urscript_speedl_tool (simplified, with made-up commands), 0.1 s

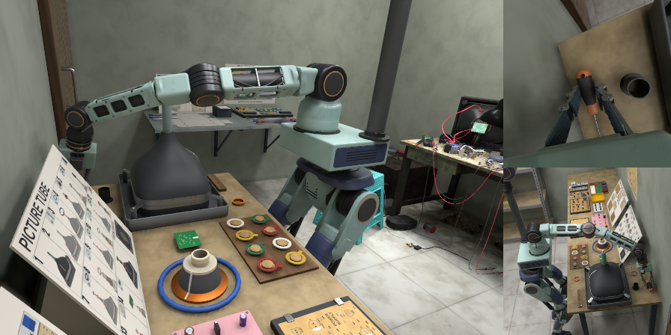R -534 458 918, -28 95 16, 89 20 41, 31. Base. Camera 480, 2 34 94, 100 -6 0

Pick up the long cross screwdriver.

speedl(in_tool([0.000, 0.000, 0.000, 0.00, 0.00, 0.00]), a=5)
rq_move(255)
set_base([0.000, 0.000, 0.00])
